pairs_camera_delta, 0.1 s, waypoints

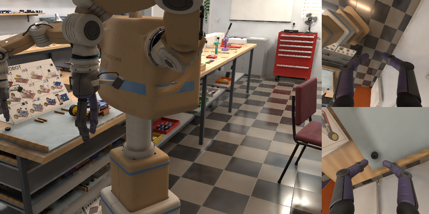R -722 46 1427, -2 95 32, 55 27 -79, 34, tips 0 -26 146, 0 25 146. L -169 58 721, -2 95 32, -10 32 -94, 31, tips 0 24 146, 0 -23 147. Base. Camera 588, 2 -95 -32

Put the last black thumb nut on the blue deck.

R: position x=-3 y=+30 z=+10 rotation rx=+0.1 ry=-0.2 rz=-0.2 grip=-1 thumb thumb_x=+0 thumb_y=+0 thumb_z=+0 index index_x=+0 index_y=+0 index_z=+1 | L: position x=+1 y=+0 z=+0 rotation rx=+0.0 ry=-0.1 rz=+0.1 grip=+1 thumb thumb_x=+0 thumb_y=+0 thumb_z=+0 index index_x=+0 index_y=+0 index_z=+0 | base forward=+0 left=+0 turn_left=+0.0
